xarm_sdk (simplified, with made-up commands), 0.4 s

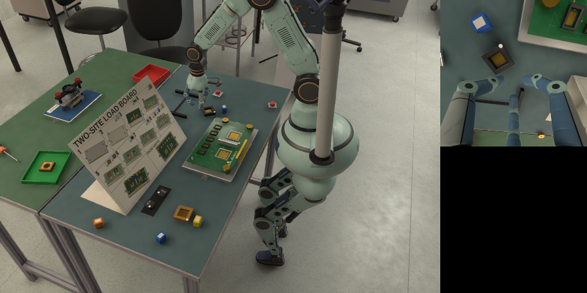R 419 -32 72, 0 1 -100, 51 86 1, 37, tips 0 -27 146, 23 13 146, -23 13 146. Base. Camera 69 1169 987, 15 -71 -68, -98 -21 1
arm.set_servo_cartesian([419.1, -32.0, 71.8, 179.4, -0.2, 149.1])
arm.set_gripper_position(222)
arm.move_thumb(0.0, -26.7, 146.2)
arm.move_index(22.9, 13.0, 146.4)
arm.move_middle(-23.0, 13.4, 146.3)
base.move(0.0, 0.0, 0.0)

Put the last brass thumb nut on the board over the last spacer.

arm.set_servo_cartesian([511.5, -41.1, 70.1, 177.7, 0.5, 167.0])
arm.set_gripper_position(223)
arm.move_thumb(0.0, -26.8, 146.1)
arm.move_index(23.1, 12.9, 146.3)
arm.move_middle(-23.2, 13.6, 146.3)
